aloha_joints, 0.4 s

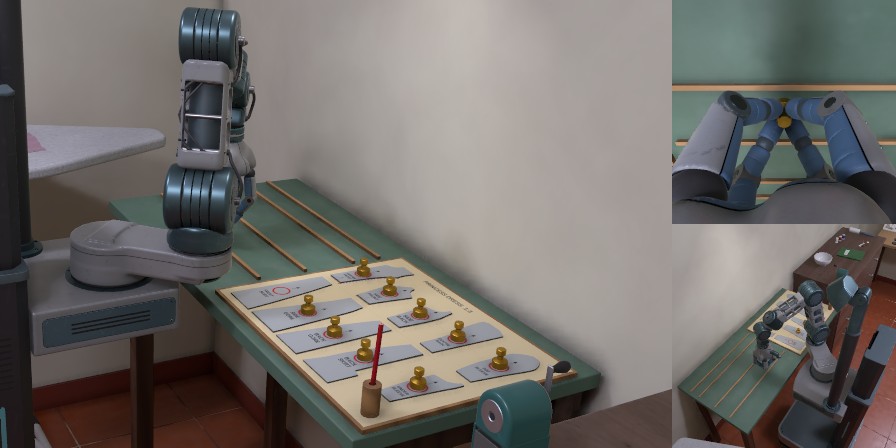R joints 44 -101 5 121 0 53 12, 353 145 58, 0 1 -100, 71 70 0, 10, tips 0 -15 157, 16 0 158, 0 14 158, -14 0 157. Torso joints 500. Base. Camera -473 -1566 770, 50 79 -35, 86 -51 7
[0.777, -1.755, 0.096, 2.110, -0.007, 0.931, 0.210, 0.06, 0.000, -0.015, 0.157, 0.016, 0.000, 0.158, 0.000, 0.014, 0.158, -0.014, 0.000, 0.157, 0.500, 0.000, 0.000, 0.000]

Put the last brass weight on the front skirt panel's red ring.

[0.959, -1.676, -0.037, 2.266, 0.000, 0.912, -0.056, 0.00, 0.000, -0.006, 0.152, 0.002, 0.000, 0.150, 0.000, -0.001, 0.150, 0.000, 0.000, 0.150, 0.500, 0.000, 0.000, 0.000]
